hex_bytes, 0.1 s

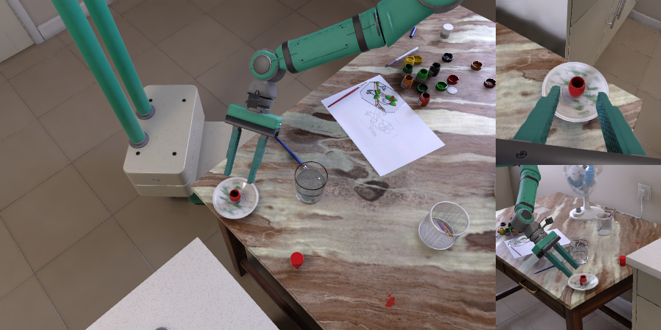R -85 877 505, -30 67 -67, -91 0 40, 52. Camera 944, -6 85 52, 100 7 0

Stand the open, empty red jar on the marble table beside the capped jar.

8027F982F800800800976
